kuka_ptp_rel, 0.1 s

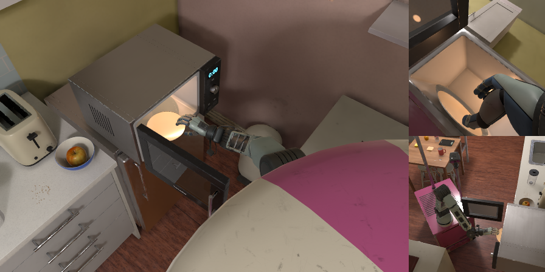R joints -6 17 8 119 -57 -60 34, 840 231 50, 41 69 -60, 29 52 80, 45, tips 13 10 105, 17 68 105, 3 68 105, -11 68 102, -23 70 92. Camera -19 220 1117, 60 -6 -79, -8 -100 1

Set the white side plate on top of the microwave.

PTP_REL {A1 0.55, A2 1.48, A3 0.08, A4 0.77, A5 0.79, A6 -3.63, A7 -2.01}
GRIP(45.1)
